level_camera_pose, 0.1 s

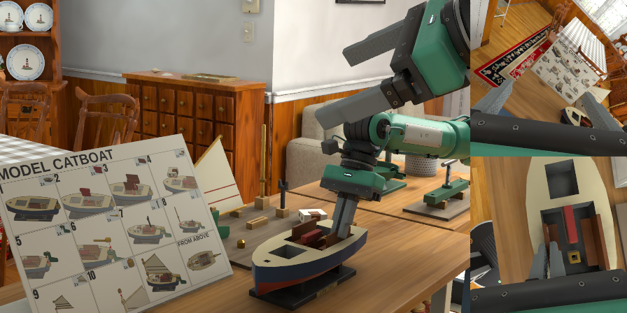R 205 422 1206, -26 91 -32, -76 0 65, 5. L 111 77 668, -75 43 51, 33 -42 84, 110. Camera 527, 0 23 97, 100 -2 0
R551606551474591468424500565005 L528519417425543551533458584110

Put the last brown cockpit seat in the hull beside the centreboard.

R551607551474591468424500565020
